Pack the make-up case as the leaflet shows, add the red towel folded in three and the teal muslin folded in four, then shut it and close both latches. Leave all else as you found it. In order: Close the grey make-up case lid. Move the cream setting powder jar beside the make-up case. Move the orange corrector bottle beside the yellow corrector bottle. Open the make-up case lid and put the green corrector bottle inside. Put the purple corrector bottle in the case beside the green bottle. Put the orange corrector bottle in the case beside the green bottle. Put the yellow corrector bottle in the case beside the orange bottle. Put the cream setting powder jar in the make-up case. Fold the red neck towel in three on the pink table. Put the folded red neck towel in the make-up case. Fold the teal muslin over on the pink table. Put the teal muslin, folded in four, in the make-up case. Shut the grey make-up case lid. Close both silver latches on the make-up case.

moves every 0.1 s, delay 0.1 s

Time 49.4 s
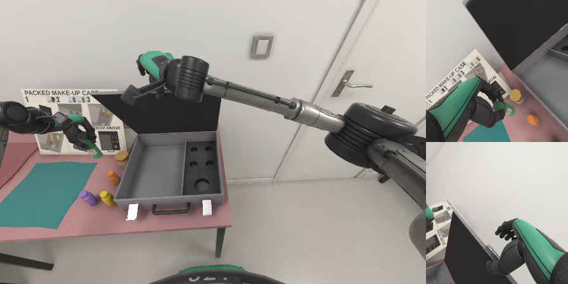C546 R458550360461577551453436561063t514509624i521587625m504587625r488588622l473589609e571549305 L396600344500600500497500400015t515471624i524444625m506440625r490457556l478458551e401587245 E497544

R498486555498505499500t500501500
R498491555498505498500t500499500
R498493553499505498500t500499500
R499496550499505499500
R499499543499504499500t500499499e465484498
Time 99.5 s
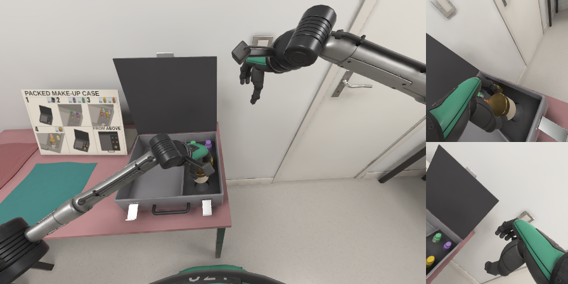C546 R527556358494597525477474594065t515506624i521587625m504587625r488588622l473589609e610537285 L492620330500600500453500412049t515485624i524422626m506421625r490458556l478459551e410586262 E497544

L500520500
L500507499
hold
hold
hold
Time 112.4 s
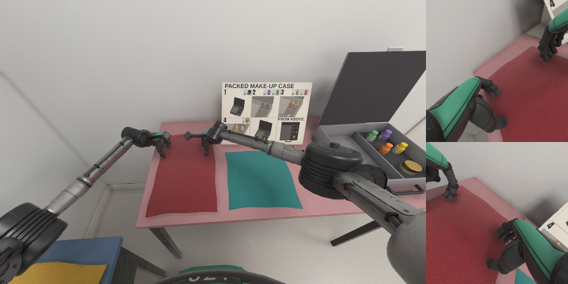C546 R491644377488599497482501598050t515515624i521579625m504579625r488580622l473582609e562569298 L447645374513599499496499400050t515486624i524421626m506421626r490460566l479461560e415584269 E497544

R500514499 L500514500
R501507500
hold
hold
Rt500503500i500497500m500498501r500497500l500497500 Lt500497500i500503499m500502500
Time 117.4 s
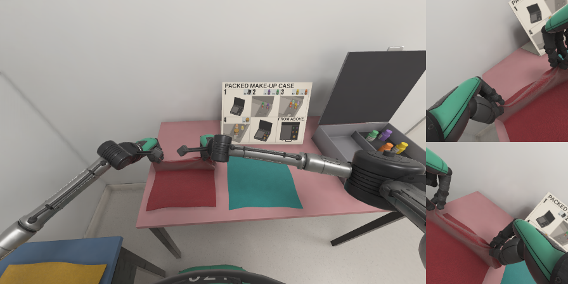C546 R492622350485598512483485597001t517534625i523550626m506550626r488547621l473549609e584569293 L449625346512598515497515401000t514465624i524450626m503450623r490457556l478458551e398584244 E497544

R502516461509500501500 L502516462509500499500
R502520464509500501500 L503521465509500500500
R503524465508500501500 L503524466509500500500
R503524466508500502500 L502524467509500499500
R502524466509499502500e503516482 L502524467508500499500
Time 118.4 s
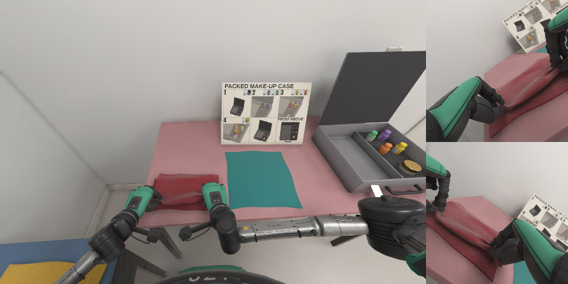C546 R495641317481591537484460590001t516535625i522551626m504550626r488547621l473549609e591584276 L452644314513591540497540408000t514464624i524450626m503450623r490457556l478458551e404587202 E497544

hold
hold
hold
hold
Rt502531486i497483492m501493495r499503501l499503500 Lt504472488i496514494m502507495r500500501l500500501
Rt500512495i499499498m500507499r499511501l497513502 L500499501t502490496i500499499m503495499r500501504l501501503
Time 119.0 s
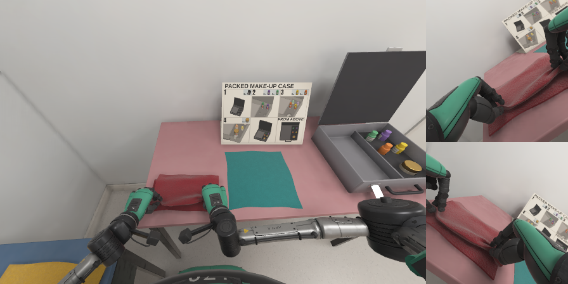C546 R495641317481591537484460590001t516535625i522551626m504550626r488547621l473549609e591584275 L452644314513591540497540409000t514464624i524450626m503450623r490457556l478458551e405587201 E497544

R500499500t499490499i500519501m500519500r499523502l499525501 L500498501t501512500i500481501m503480502r500502508l501502507
R500498500t498481500i498523500m500522501r499527500l501526500 Lt501521501i497473501m502476502r500502505l500502505e496498502
Rt499477500i498521499m501516499r501520499 L500498500t500524501i497475499m502478502l500501503
R500498500t499487500i499512499m500510499 L500498500t500513500i498487499m501489500r500500502l500500502
Rt500496500l500503499 Lt500503500r500500502
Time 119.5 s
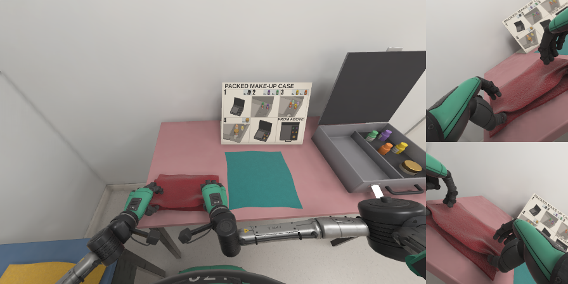C546 R495641317481591537484460590041t515518624i521574626m504574626r487576622l472577610e591584275 L452643314513591540497541409043t515483625i524425626m506424625r490459562l478461557e404586201 E497544

R501495500 L500495499
R501477496 L500477495t500499500r500500502l501500501
R500459494500499500500e508490506 L500458493m500501500
R495454496498494498500e507484513 L495450497498500501500l500500501
R491459502496490495500e504481517 L488451506495499501500
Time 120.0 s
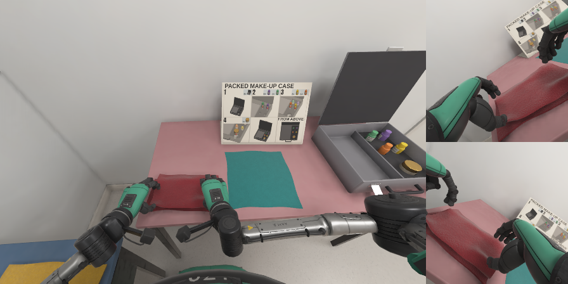C546 R495629315481591536482460590046t515516625i521577625m504577625r487577622l472579609e593582276 L451631312513591540497540409045t515483624i523423625m507423625r490459565l479461559e399582201 E497544

R488471509495487494500e502480518 L481457518492498502500
R487483513494485493500 L475464526491498503500
R487490514493484493500 L471467531490498503500
R486490514494484494500 L470468532489497503500
R486490513494484494500 L470468531489497503500
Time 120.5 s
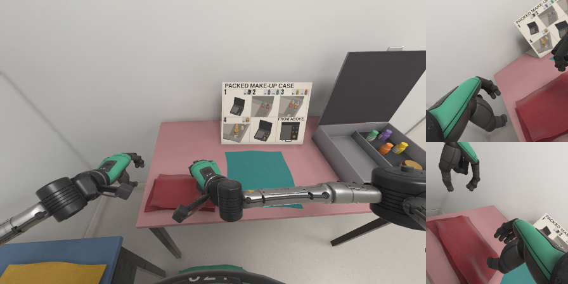C546 R489617319485596523455473585046t515516625i521577625m504577625r487578622l472579609e594572285 L439611323508596526500526403045t515483624i523423625m506424625r490459565l478461559e382564218 E497544

R487491513494484494500 L470468530490497503500
R487491513494484494500 L469468531490497503500
R486491514494484494500e489476518 L469468532490497502500
R486491514494484493500e485476518 L470467532490497502500
R486491514494484493500e483476517 L472469530491498503500
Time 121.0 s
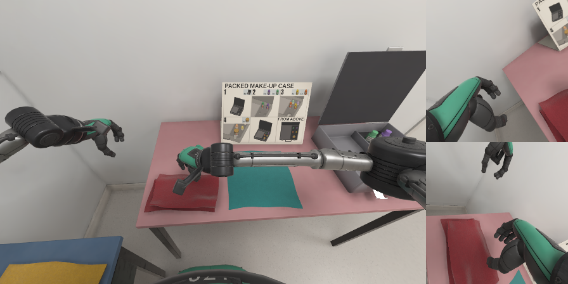C546 R481613326492599509430487570046t515516625i521577625m504577625r487578622l472579609e589561295 L422594339502600507504507400045t515483624i523423625m506424625r490459565l478461559e379559235 E497544

R486491513494484494500 L483480519494499502500
R488491512494485494500
R493494507496491496500 L500499500
R497497501499497499500
hold
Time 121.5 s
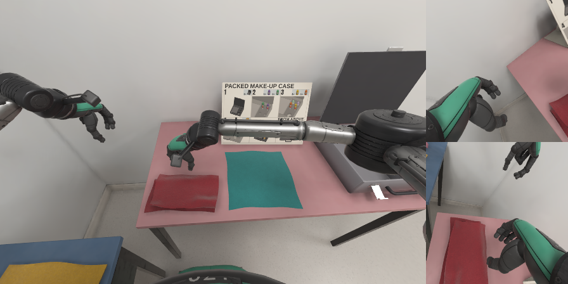C546 R476609331501600500415501552046t515516625i521577625m504577625r487578622l472579609e580552302 L416588345500600499506499400045t515483624i523423625m506424625r490459565l478461559e383561246 E497544

hold
hold
hold
hold
L500499500
hold
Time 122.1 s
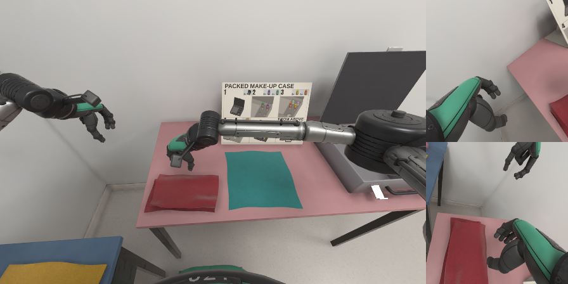C546 R476609331500600500415500552046t515516625i521577625m504577625r487578622l472579609e580552302 L416588345500600500506500400045t515483624i523423625m506424625r490459565l478461559e383561246 E497544

hold
L500500500
hold
R493507499500495500500t500495500i500505500m500505500r500505500l501504500
R482521496500488500500
R473532493500483500500t500496500l500504500
R469535493500481500500i500501500l500502500
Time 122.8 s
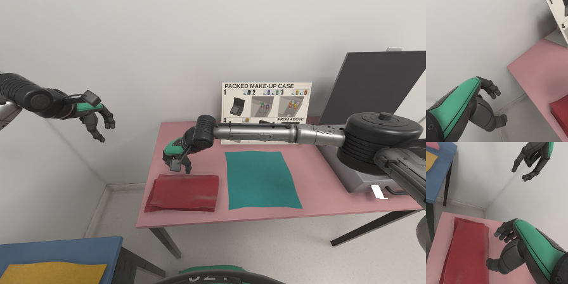C546 R471615330500600500410500543054t515512625i521581626m504581625r487582622l473583609e577553302 L416588345500600500506500400045t515483624i523423625m506424625r490459565l478461559e382561246 E497544

R469534494500481500500
R470534493500481501500
R471534493500481501500
R472536493500482500500
R478535495500487500500
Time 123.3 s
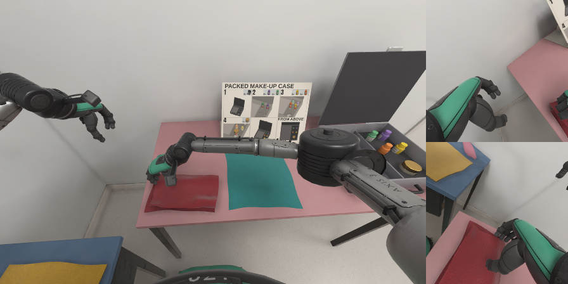C546 R455633326500600500400500509055t515512625i521582625m504582625r487582622l473585609e558562301 L416588345500600500506500400045t515483624i523423625m506424625r490459565l478461559e383561246 E497544

R489533497500493501500
R498526499e489511493
R501518499
R501510500501500500500
hold
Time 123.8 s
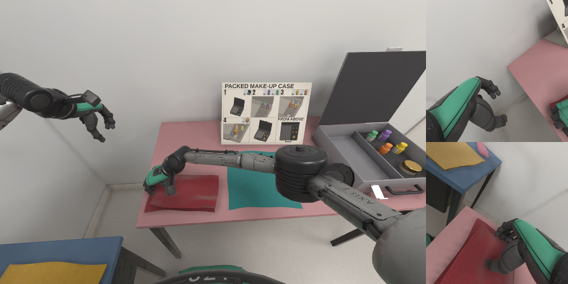C546 R450646325499600500400499500055t515511625i521581625m504582625r487582622l473585609e547570297 L416588345500600500506500400045t515483624i523423625m506424625r490459565l478461559e382561246 E497544

hold
hold
Rm501501501
Rt500505500i500495500m500495501r500495500l500495500
R502505500m500495500
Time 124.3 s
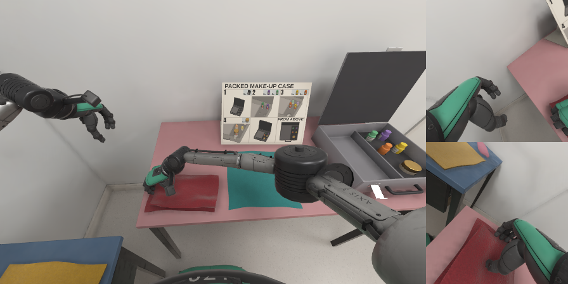C546 R450646325500600500400500500056t515511624i521581625m504581625r487582622l473584609e547570297 L416588345500600500506500400045t515483624i523423625m506424625r490459565l478461559e382561246 E497544

R502504500i500495500m500495500r500495500l500495500
Rt500505500i500495500m500495500r500495500l500495500
Rt500505500i500495500m500495500r500495500l500495500
Rt500505500i500495500m500495500r500495500l500495500
Rt500506500i500495500m500495500r500494500l500495500
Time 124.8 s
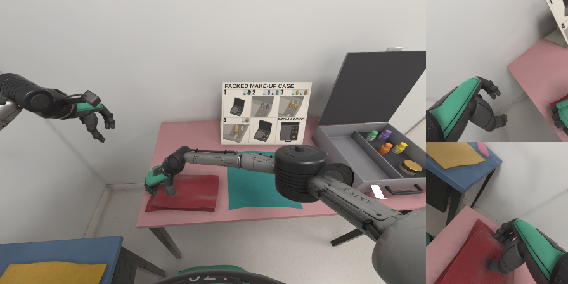C546 R450646325500600500400500500047t515512625i521574625m504573625r488574622l472576609e547570297 L416588345500600500506500400045t515483624i523423625m506424625r490459565l478461559e382561246 E497544

R501503500i500495500m500496500r500495500l500495500
Rt500506500i500495500m500496500r500494500l500495500
Rt500507500i500495500m500496500r500494500l500495500
R501504499i500495500m500496501r500494500l500495500
Rt500507500i500495500m500496501r500494500l500495500
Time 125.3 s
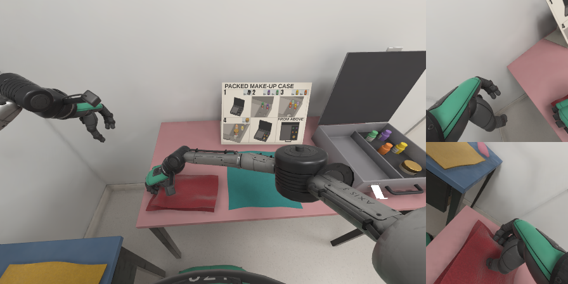C546 R450646325500600500400500500038t515514625i521567626m504567625r488566622l472568609e547570297 L416588345500600500506500400045t515483624i523423625m506424625r490459565l478461559e383561246 E497544

Rt500508500i500494500m500496501r500494500l500495500
Rt501503500i500494500m500495500r500494500l500495500
Ri500494500m500495500r500494499l500495500
R501503500i500494500m500495500r500494499l500495500
Ri500493500m500495500r500494500l500495500
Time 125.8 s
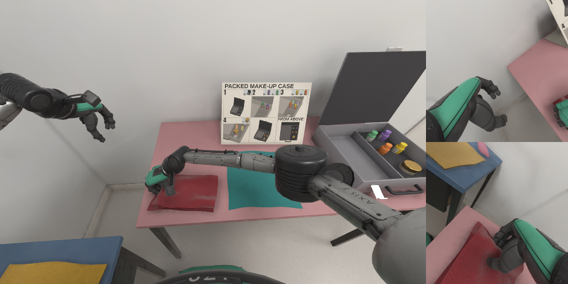C546 R450646325500600500400500500030t514515625i521560626m504560625r488557622l472560609e547570297 L416588345500600500506500400045t515483624i523423625m506424625r490459565l478461559e383561246 E497544

R501504500i500493500m500495500r500495500l500495500
Ri500492499m500495500r500495500l501495500
Ri500492499m500495500r500494500l501494500
Ri500493498m500494500l500494500
Rm500494499l500496500
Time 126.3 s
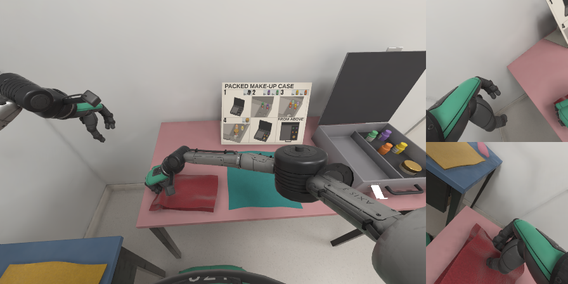C546 R450646325500600500400500500023t514514625i522552626m504553626r487549622l472552609e547570297 L416588345500600500506500400045t515483624i523423625m506424625r490459565l478461559e383561246 E497544

Rt501510499i500498499m500499499
Rt502522497i499493497m501497498
Rt503534493i498488495m501494497
Rt504540488i498485492m501491496
Rt504539488m500491497
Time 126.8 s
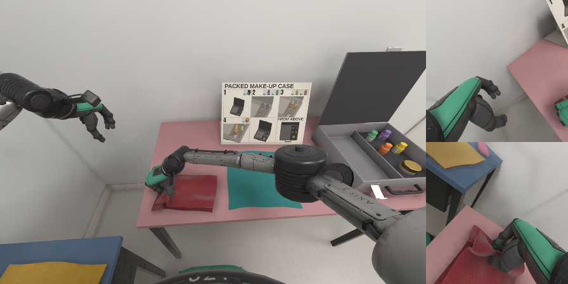C546 R450646326500600500400500500011t514520625i522545624m504548624r487548622l472549609e547570297 L416588345500600500506500400045t515483624i523423625m506424625r490459565l478461559e382561246 E497544

Rt504537487
Rm501491496
Rt505537487
hold
R501494500
R503482500500501500500t505537487
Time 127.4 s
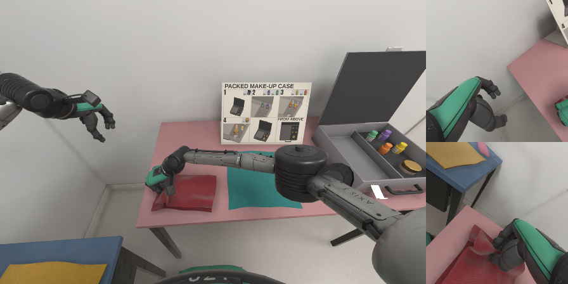C546 R450646325500600500400500500008t513524624i520547625m502547625r487548622l472549609e547570297 L416588345500600500506500400045t515483624i523423625m506424625r490459565l478461559e382561246 E497544

R511470500500503500500
R523460500500507501500
R531455499499509501500e544474512
R534454499499510500500
R533454500499510499500
